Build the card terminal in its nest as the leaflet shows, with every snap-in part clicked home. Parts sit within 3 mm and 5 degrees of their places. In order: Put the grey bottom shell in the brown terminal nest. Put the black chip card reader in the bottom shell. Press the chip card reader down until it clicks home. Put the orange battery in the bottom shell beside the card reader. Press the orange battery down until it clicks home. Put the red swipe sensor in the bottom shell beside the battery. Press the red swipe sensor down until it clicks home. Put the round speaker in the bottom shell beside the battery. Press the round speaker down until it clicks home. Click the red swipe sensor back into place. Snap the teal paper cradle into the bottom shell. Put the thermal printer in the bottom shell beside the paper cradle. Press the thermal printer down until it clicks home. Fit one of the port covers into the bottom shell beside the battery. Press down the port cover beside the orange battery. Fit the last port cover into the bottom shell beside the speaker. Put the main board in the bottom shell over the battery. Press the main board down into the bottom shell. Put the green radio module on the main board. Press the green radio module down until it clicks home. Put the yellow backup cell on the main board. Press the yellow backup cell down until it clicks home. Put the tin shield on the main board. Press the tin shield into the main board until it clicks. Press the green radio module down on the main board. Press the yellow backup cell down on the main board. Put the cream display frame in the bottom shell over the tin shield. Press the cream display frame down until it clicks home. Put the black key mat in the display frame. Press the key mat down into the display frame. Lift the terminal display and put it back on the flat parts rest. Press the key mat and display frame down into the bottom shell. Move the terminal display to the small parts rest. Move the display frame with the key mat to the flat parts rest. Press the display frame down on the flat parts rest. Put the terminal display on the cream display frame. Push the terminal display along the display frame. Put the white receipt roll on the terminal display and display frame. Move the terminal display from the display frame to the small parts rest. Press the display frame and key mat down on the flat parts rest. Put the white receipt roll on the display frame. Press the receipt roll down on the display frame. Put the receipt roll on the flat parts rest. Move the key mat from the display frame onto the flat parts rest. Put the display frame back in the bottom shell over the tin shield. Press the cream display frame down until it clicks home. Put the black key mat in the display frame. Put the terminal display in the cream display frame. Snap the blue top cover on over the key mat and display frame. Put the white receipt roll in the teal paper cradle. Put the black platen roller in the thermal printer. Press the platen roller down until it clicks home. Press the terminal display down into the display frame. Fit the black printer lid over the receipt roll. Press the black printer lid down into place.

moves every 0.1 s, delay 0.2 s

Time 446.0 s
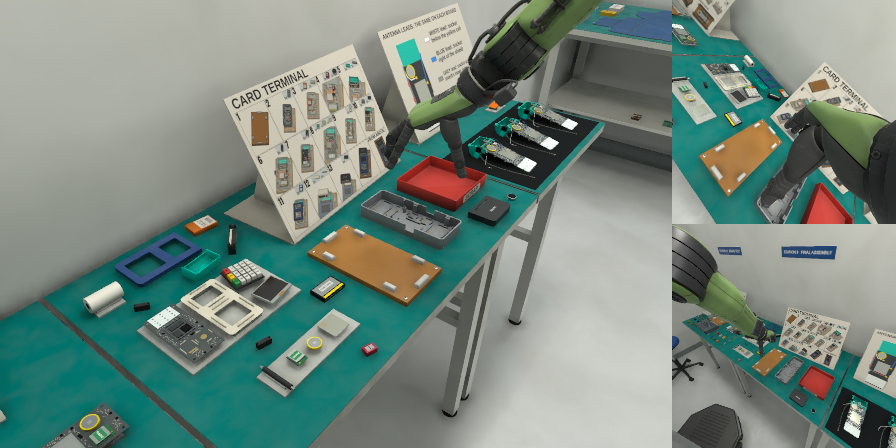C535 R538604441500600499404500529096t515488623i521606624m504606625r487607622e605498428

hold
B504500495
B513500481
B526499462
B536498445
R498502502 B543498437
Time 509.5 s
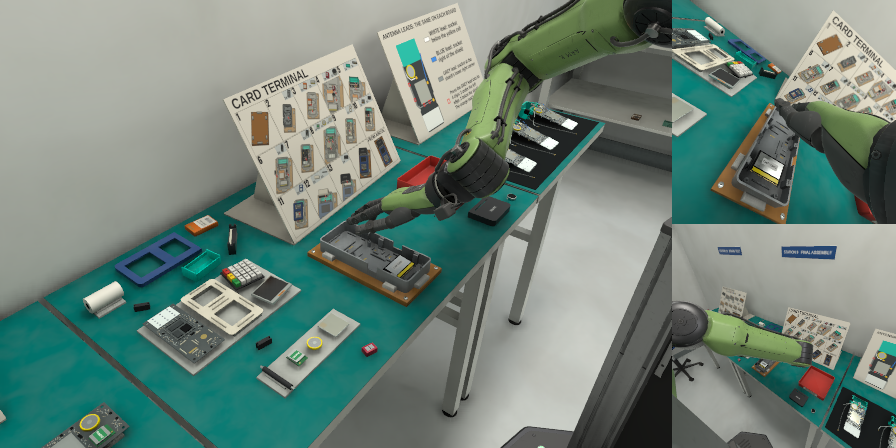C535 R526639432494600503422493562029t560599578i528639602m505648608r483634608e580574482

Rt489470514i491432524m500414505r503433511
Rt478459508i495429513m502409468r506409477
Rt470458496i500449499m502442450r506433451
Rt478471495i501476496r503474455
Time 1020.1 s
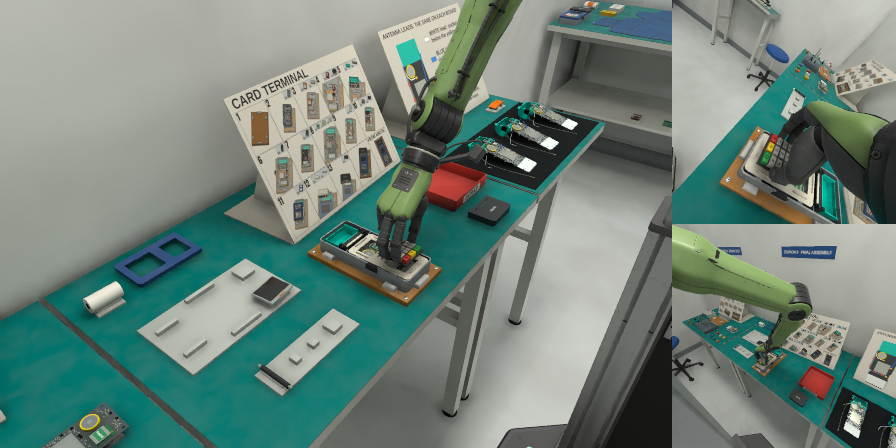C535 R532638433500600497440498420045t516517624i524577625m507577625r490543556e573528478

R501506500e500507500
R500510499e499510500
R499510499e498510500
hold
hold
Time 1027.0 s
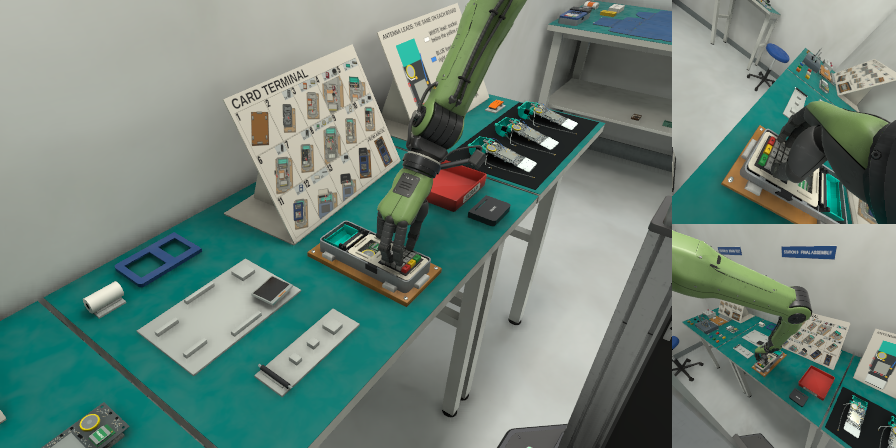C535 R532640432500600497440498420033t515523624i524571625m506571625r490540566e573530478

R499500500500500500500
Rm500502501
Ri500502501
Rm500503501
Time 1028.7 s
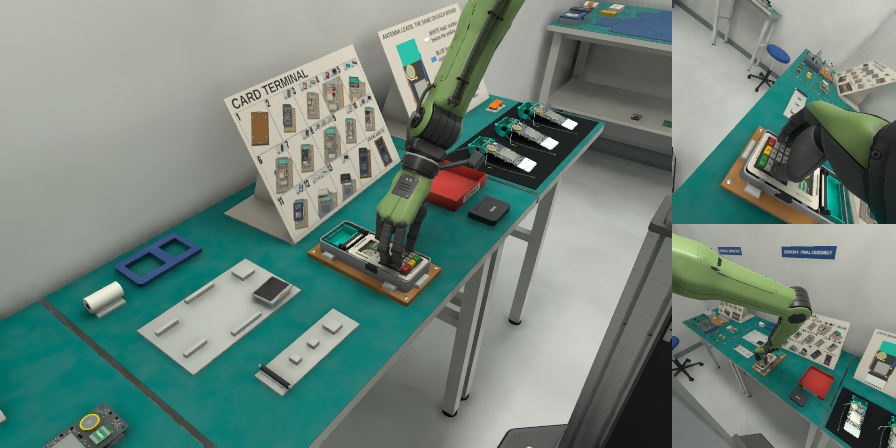C535 R532640432500600497440497420034t515522624i524571626m506571625r490540566e572531478

hold
Rt500503500
Rm500504502
hold
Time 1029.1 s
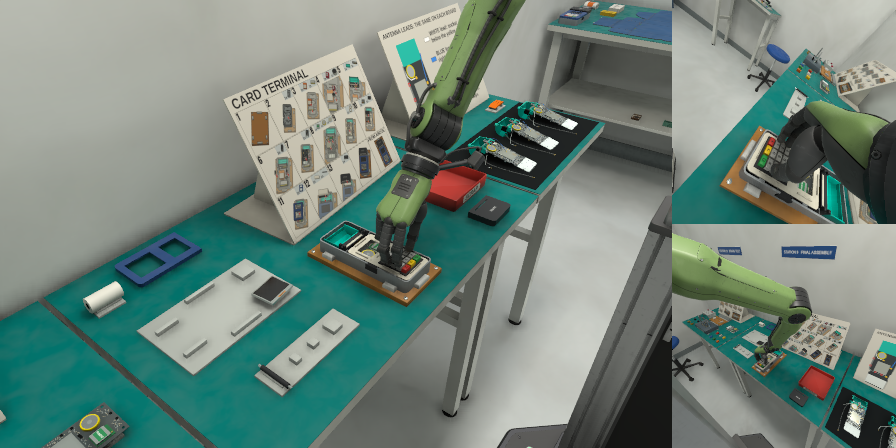C535 R532641432500600497440497420034t515522624i524571626m507571625r490540566e572531478

hold
hold
hold
hold
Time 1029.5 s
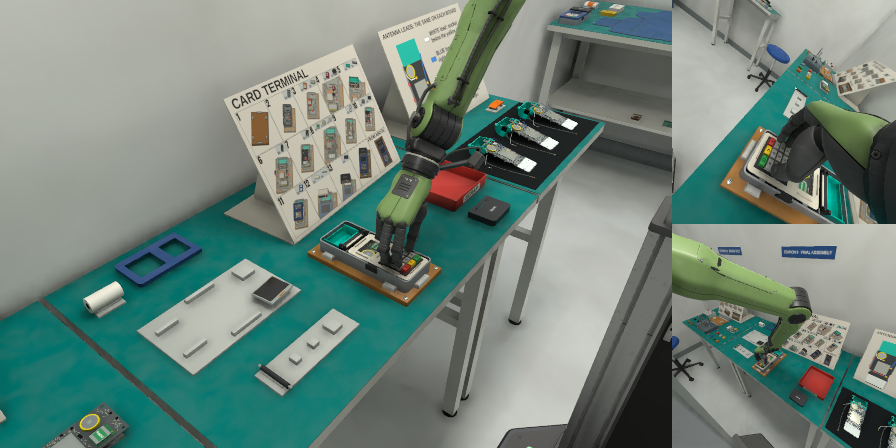C535 R532641432500600497440497420034t515522624i524571626m506571625r490540566e572531478

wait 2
R501501501t500504500
R501502501
R501503501
R500504501
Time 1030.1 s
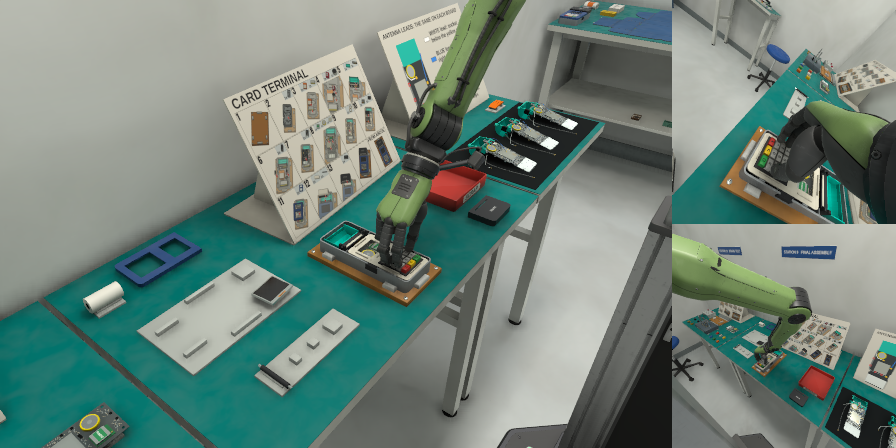C535 R532641432499600497440497420034t515522625i524571626m506571625r490540566e572531478

R500506502t501504499e502504500
R500507502m500505503
R498501500
Rt502505500
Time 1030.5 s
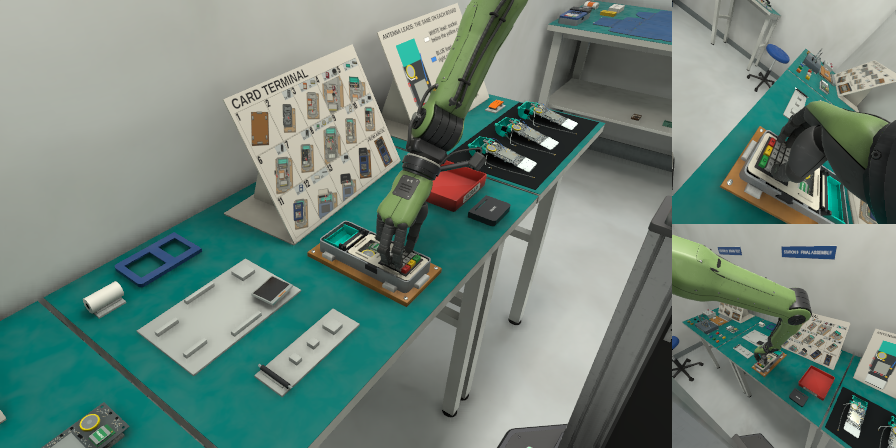C535 R532641431499600497440497420034t514521624i524571626m506571624r490540566e573532478

Rt502506500m501507503
Rt502507500
Rt502508499m501508503
Rm500508503e505501499
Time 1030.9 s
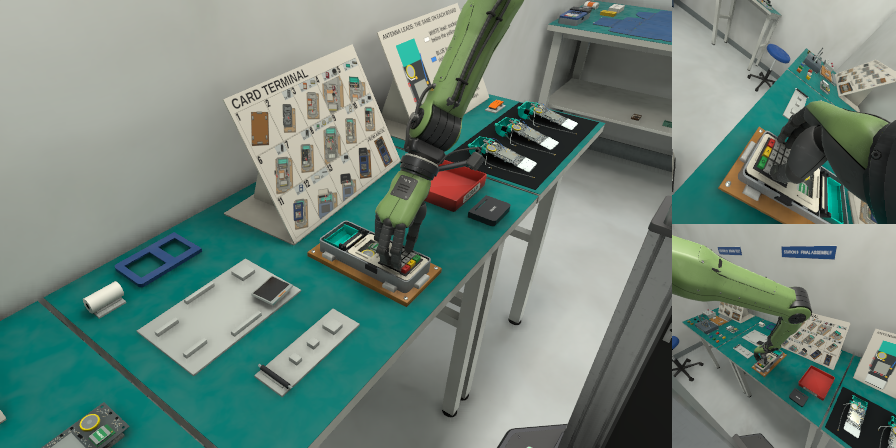C535 R531641431500600497440498420035t515520625i524571626m506569625r490540566e572531478

R500499501t501508499
R500495500m500508503e503494500
R499492500e502492500
R499492499m500497499
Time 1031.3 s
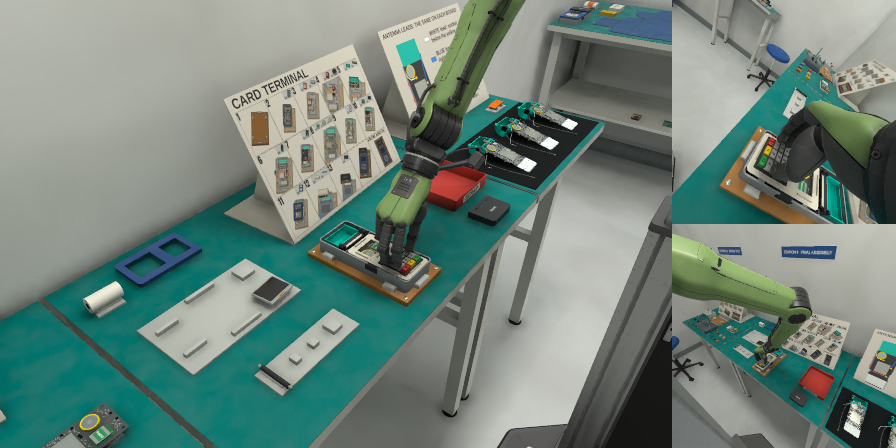C535 R532640432500600497440498420035t516522625i524571626m507574627r490540566e572531478

Rt500507499m500494498
Rt500505499
hold
Rt499502499
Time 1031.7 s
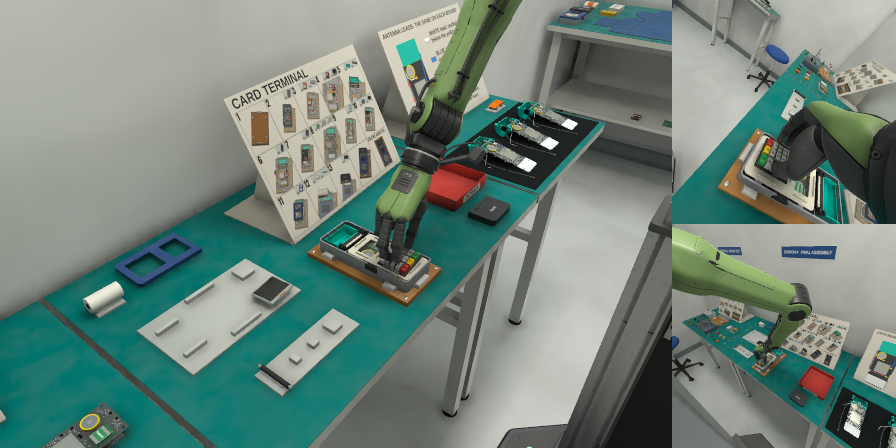C535 R531638432500600497440497420032t516525624i524571626m507573626r490540566e572529478

Rt499496501
R501500500t499494501
hold
hold
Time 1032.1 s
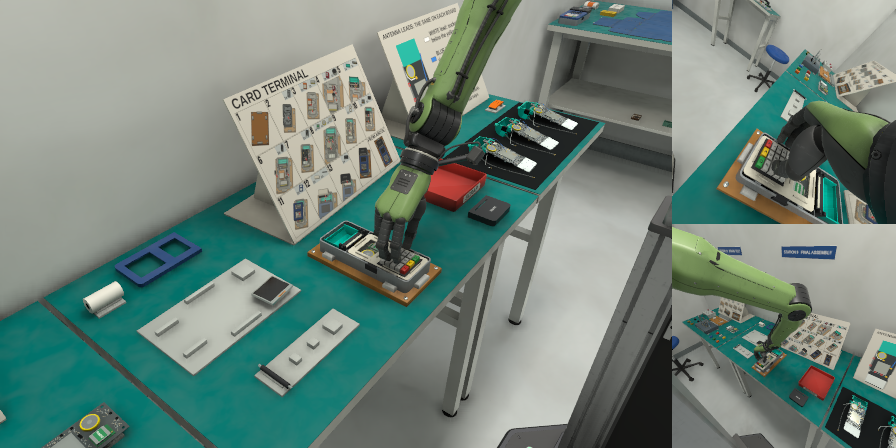C535 R531638431500600497440497420030t515526624i524571626m507572626r490540566e572529478

hold
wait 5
Rt500498500i500502500m500501500
Rt500490500i500510500m500509500
Rt500487500i500513500m500512500
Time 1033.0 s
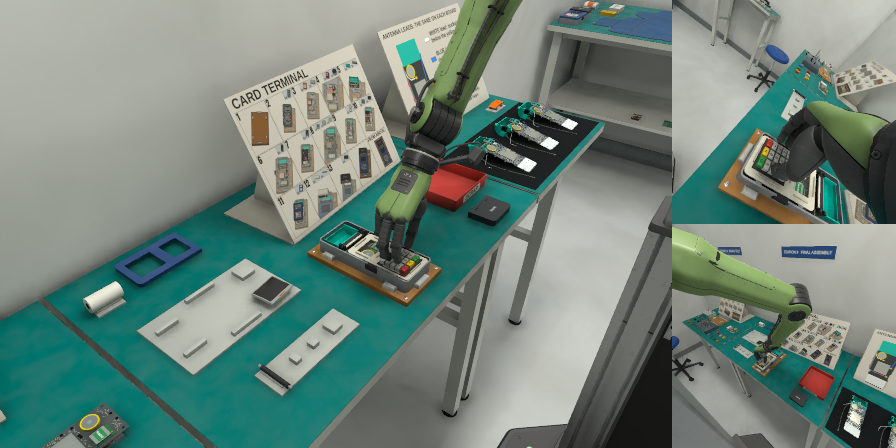C535 R531638431500600497440497420034t515523624i524571626m507572626r490540566e572529478

hold
hold
hold
hold
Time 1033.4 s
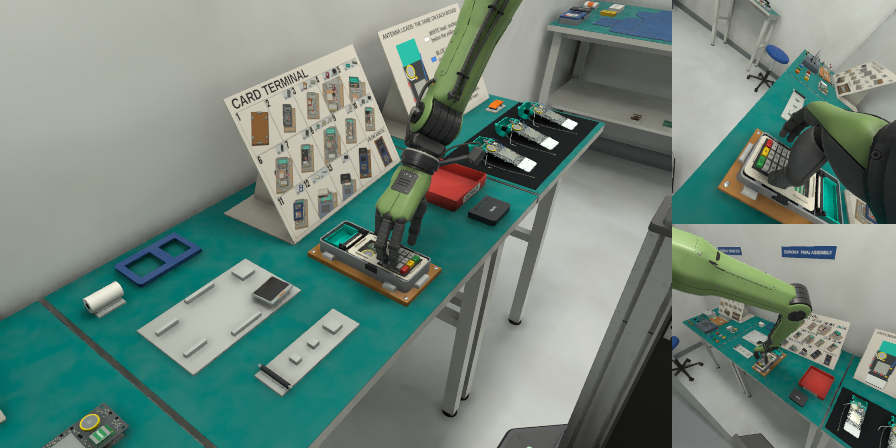C535 R531638431500600497440497420058t515510625i524584626m507583626r490540566e572529478

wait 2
R500502500
R500506500e501507500
R500508500
R500506499
hold
